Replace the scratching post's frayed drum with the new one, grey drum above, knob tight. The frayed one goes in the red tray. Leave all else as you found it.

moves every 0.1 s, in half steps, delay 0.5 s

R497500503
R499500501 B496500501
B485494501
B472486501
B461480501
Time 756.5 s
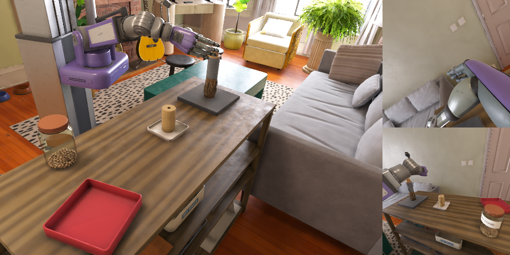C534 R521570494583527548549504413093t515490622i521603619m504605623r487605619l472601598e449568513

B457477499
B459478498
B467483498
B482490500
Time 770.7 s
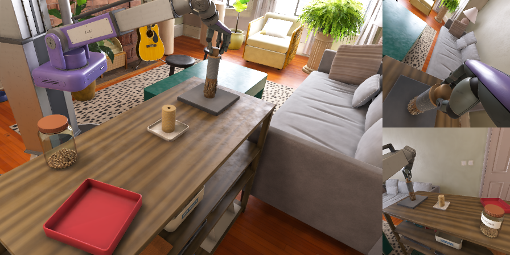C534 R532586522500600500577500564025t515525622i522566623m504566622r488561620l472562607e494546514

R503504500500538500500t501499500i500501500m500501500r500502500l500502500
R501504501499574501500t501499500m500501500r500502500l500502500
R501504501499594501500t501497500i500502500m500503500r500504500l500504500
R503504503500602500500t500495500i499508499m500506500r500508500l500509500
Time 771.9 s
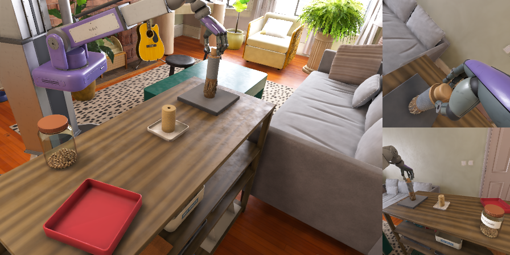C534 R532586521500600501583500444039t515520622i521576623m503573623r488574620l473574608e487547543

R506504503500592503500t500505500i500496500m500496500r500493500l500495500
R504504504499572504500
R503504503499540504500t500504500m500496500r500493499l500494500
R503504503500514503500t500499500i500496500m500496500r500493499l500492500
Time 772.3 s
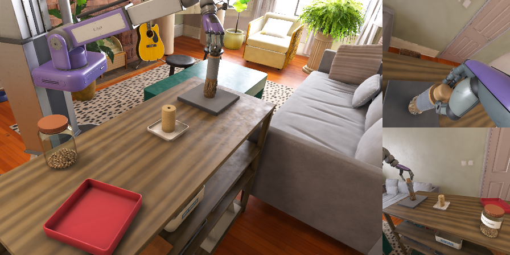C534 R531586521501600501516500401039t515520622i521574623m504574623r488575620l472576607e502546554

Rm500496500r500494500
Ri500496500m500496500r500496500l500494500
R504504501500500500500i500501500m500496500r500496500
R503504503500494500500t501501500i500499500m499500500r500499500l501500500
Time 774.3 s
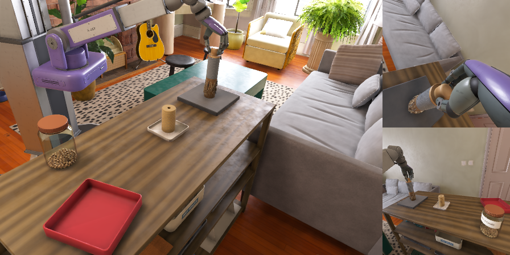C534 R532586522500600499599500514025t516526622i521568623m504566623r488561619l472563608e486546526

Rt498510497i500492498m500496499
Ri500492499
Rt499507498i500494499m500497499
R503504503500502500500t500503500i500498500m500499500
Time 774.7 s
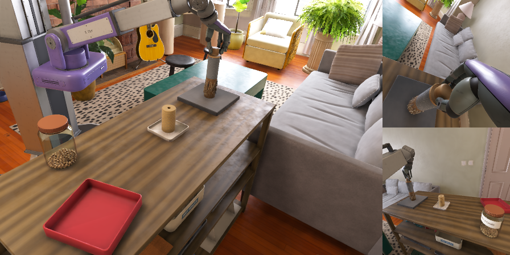C534 R532586522501600499578500563025t516526622i521568623m504566623r488561619l472563608e493546515

R503504503500504500500t501500500i499500500m500501500
R501504501500504500500t501500500i500501500r500501500l500501500
R501504501500508500500t501500500i500501500m500501500r500502500l500502500
R503504503500538500500t500499500i500501500m500501500r500502500l500502500
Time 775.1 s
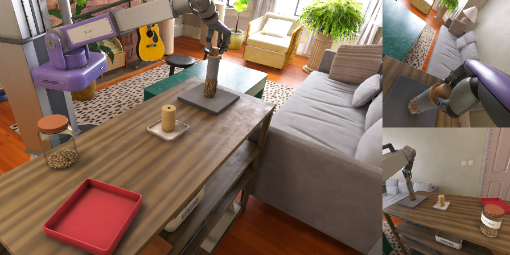C534 R532586522500600500577500563026t516526622i521568623m504566623r488561619l472563608e494546514

R503504503500572500500t500497500i500503500m500503500r500504500l500504500
R503504503500594500500t500494500i500505500m500507500r500508500l500508500
R503504503500604500500t500496500r500510500l501508500
R501504501500608500500t499499500i500502500r500509500l501506500
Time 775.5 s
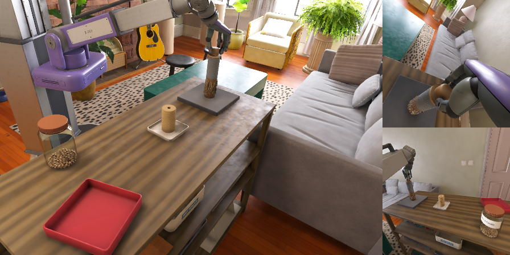C534 R532586522501600500580500560029t516525622i521570623m504568623r488562619l472564608e493546515

R501502501499608501500l500503500
R503502503497606500500l500504500
R504504504497608500500
R503504503499608501500l500502500
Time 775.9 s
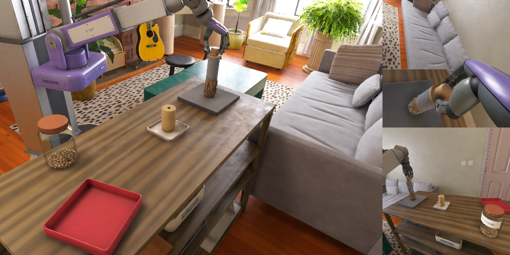C534 R532586522500600500600500500039t516520622i521574623m504573623r488570619l472571608e485547529

R503502503499608501500
R503502503499608501500
R504504501499606501500t500502500i500494500m500497500r500498500l500498500
R504504501499592501500t500506500i500491500m500494500r500495500l500495500
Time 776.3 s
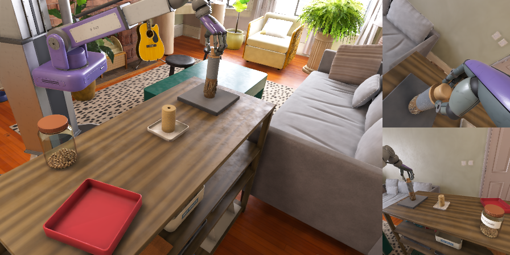C534 R531586522500600501570500428039t515521622i521575623m504575623r488575619l473576607e489547547

R504502504499572501500i500491500m500494500r500495500l500496500
R503502503500542503500t500505500i500491499m500494500r500495500l500495500
R503504503t501499500i500496500m500494500r500495500l500493500
Rm500494500r500495500l500493500
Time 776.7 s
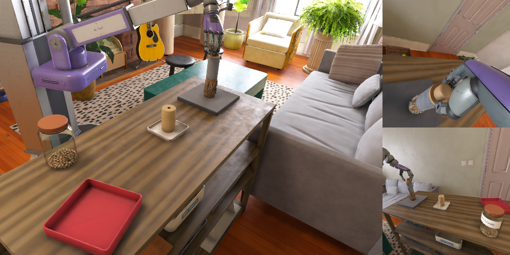C534 R531586521501600501497501400037t515521622i521573623m504574623r488574619l473576607e507546555

R502504504499500501500r500495500l500494500
Rt501509498i499493499m501499499r500493500l500494500
R504504504500494500500t501515496i499490498m501498498r500494500
R504504504501462501500t501518495i499488498m501496498
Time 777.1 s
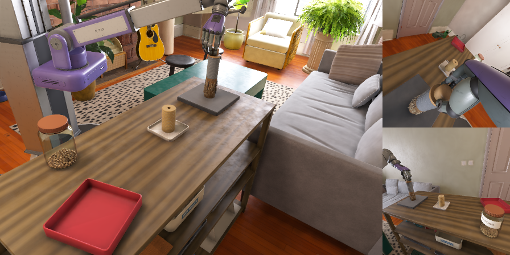C534 R531586521500600500463500407028t514523623i522567623m504566623r488567619l472568608e517546555

R503504503500426500500m500495498
R501504501500404500500t501515496i499487497
R503504503500396500500
R503504503500392500500
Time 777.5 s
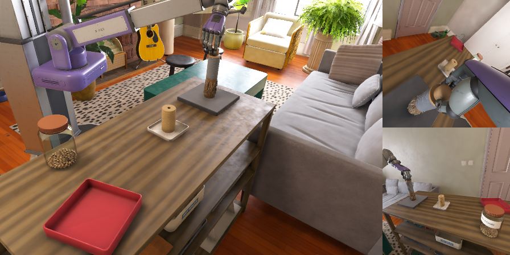C534 R531586521500600500465500406026t515525622i522567623m504565623r488560619l472561608e517546555

R501504501500392500500
R500504503500392497500
R500504503501392499500
R501504501501390499500
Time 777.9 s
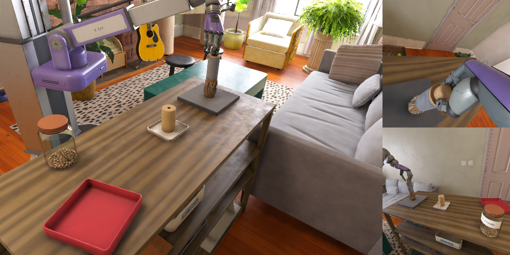C534 R532586521499600500529500404025t515526622i522567623m504565623r488559619l472560607e500546554

R501504501501390499500
R501504501501392499500
R501502501501394499500
R501502501501408499500
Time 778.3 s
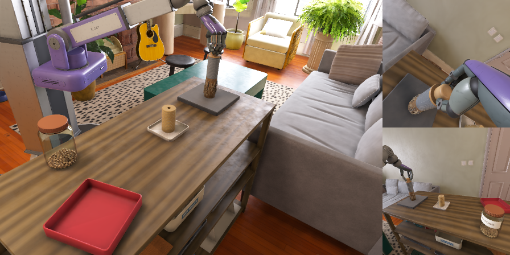C534 R532586522499600500589501454025t515526622i522567623m504566623r488559619l472560607e486547540

R503502500500426500500
R503504500501456501500
hold
hold
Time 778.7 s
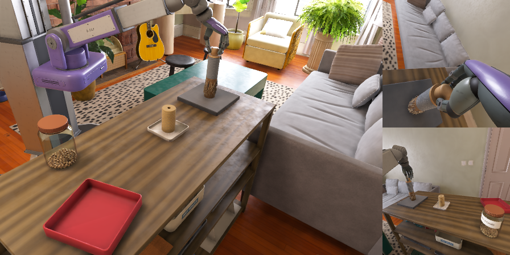C534 R532586522500600499594500533025t514526622i521567623m504566623r488559619l472560607e488546522

Rt499510497i499489498m501496499
Rt499507498i500492499m500497499
R501504501500502500500t500503500i500497500m500499500
R501504501500506500500t501500500i500500499m499500500
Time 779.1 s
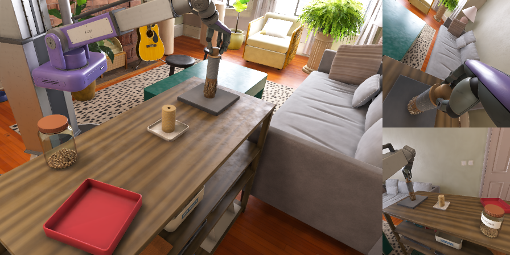C534 R532586522500600500577500564025t515526622i521567623m504565623r488559619l472560607e494546514

Rt500499500i500501500m500501500r500501500l500501500
R503504500500508500500r500502500l500502500
R503504500499538501500t500499500i500501500m500501500r500502500l500502500
R503504503499572501500t500497500i499503500m500503500r500504500l500504500
R502504504500594500500t500494500i499507499m500507500r500509500l500509500
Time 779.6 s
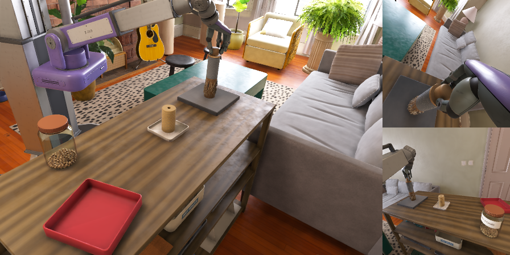C534 R532586522501600500578499562027t515525622i522568623m503566623r488559619l472560607e493546514

R503504503500604500500t500496500r500510500l500510500
R503502503499606499500t500499499i500503499r500511500l501508500
R503502503497608500500t500501500
R503504503499606501500i500499500l500503500
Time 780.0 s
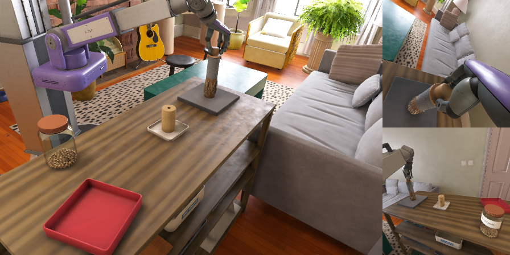C534 R532586522500600500593500537031t515523622i522570624m503568623r488561619l472563608e489546520

R503504503499608501500m501500499r500501500l499503500
R503504503497608500500
R503502503497606500500l500501500
R504502501499606501500
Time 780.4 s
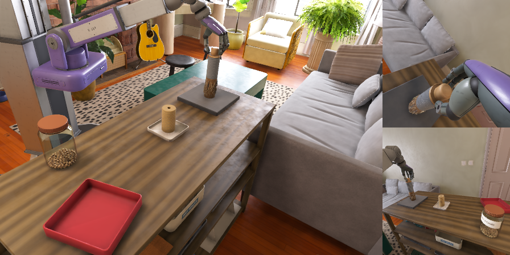C534 R532586522500600500592500461039t515520622i521575623m503574623r487574620l473574608e485547538

R506504503500604503500t500503500m500499500r500498500l500498500
R504504504500592503500t500506500i500496500m500496500r500495500l500495500
R503502503499572501500r500495500
R503502503499542501500t500505500i500496500m500496500r500495500l500494500
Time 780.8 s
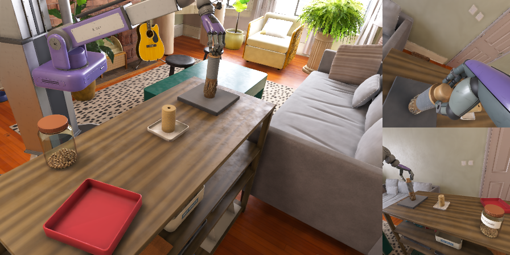C534 R531586521501600500536500407039t515521622i521575623m504574623r487575620l472576607e497546553

R503504503t501500499i500497500m500496500r500495500l500492500
R503504503500502503500i500497500m500496500r500495500
Ri500497500m500496500r500495500l500494500
Rt501500500i500496500m500496500r500495500
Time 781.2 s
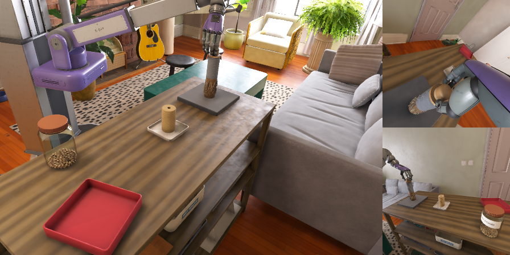C534 R532586521501600500470500405032t514524622i521572623m504571622r487571619l472572607e515546555

R503504503501494501500t501503500i499500500m500501500r500499500l500501500
R503504503501462501500t501509498i500497499m500499499
R504504501500426500500t502514497i500494499m500497499
R501504501499404499500t501514496i500492498
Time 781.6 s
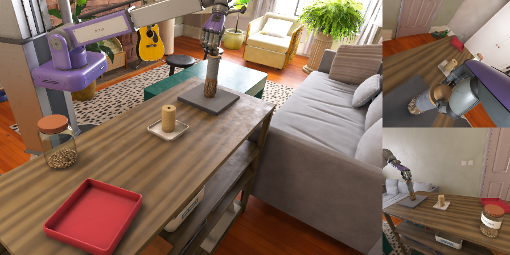C534 R531586522500600500463500407029t514524622i521569623m504567623r488565620l472564608e517546555

R501504501499396499500t501514496i500491498m500495498r500499500
R503504500500394500500t500514496m500494498r500498500l500499500
R503504500501394499500
R501504501501394499500
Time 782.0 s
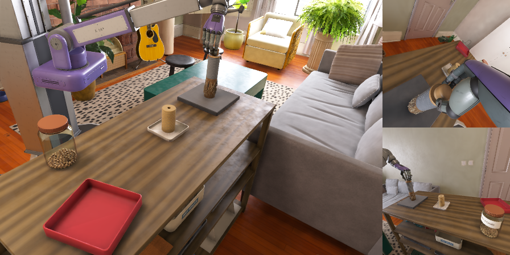C534 R532586522499600500500500400026t515526621i521568623m504567623r487564620l472565608e510546556

R503504503501392499500
R503504503501392499500
R503504500501392499500
R503504500501392499500
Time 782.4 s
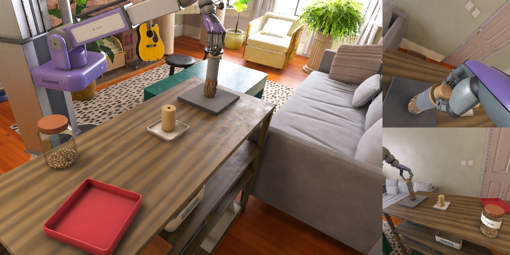C534 R532586522499600500565501424025t516526621i521568623m504566622r488562620l472564608e491546548

R504504501501394499500
R504504501503408500500
R501502501503426500500
R501504501501456501500
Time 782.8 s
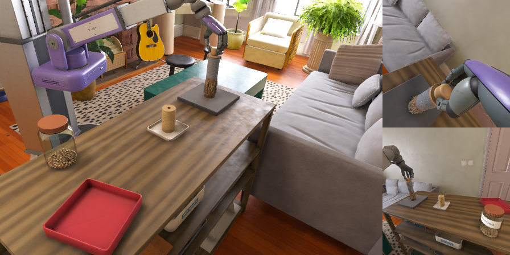C534 R532586522499600499600501494025t515527621i521568623m504566622r488562620l472564608e485546531

hold
Rt498509498i499494499m501497499
hold
Rt499507498i500495499
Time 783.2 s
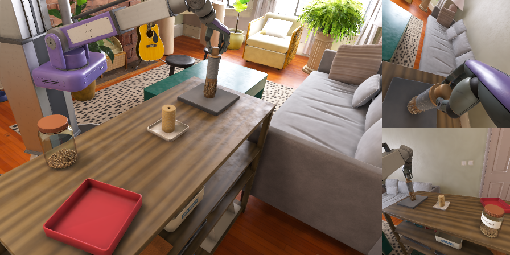C534 R532586522501600499581500558025t515526621i522568622m504566622r488562620l472564608e492546516

R504504501500504500500t500502500i500498500m500499500
R504504501500506500500t501500500i501500500m499500500
Rt501500500i500501500r500501500l500501500
R501504501500508500500t501500500m500501500r500502500l500502500
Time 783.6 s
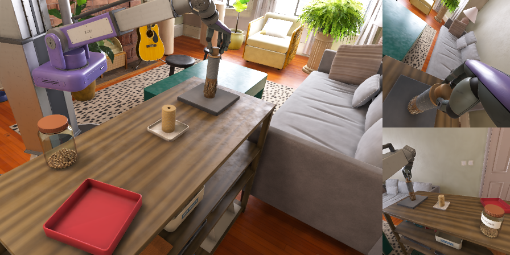C534 R532586522500600500577500564026t515526622i521568623m504566623r488562620l472564608e494545514

R501504501500538500500t500499500i500501500r500502500l500502500
R503504503500572500500t500497500i500503500m500503500r500504500l500504500
R503504503500594500500t500496500i500504500m500503500r500504500l500504500
R503504503500604500500m500504500r500504500l500504500
